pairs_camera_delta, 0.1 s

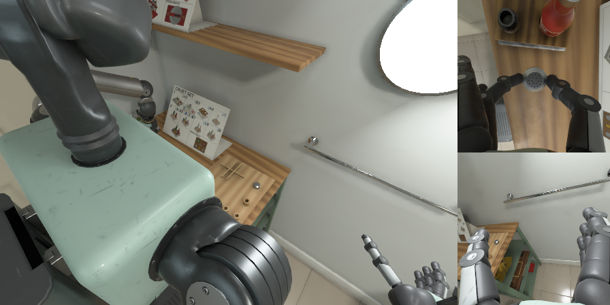R 392 243 491, 31 -47 83, 89 46 -7, 126, tips 0 -75 145, 23 74 147, 0 74 147, -23 74 147. L -424 -80 1124, -27 52 81, 76 -41 51, 30, tips 0 26 145, 23 -89 140, 0 -22 145, -23 -78 145. Base. Camera 851, 4 -73 -68

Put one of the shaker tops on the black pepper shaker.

R: position x=+0 y=+0 z=+0 index index_x=+0 index_y=+0 index_z=+0 middle middle_x=+0 middle_y=+0 middle_z=+0 ring ring_x=+0 ring_y=+0 ring_z=+0 | L: position x=-57 y=-15 z=+10 rotation rx=+0.1 ry=-3.3 rz=-3.1 grip=-15 thumb thumb_x=+0 thumb_y=-9 thumb_z=-2 index index_x=+0 index_y=+0 index_z=+0 middle middle_x=+0 middle_y=+13 middle_z=-4 ring ring_x=+0 ring_y=+0 ring_z=+0 | base forward=+0 left=+0 turn_left=+0.0
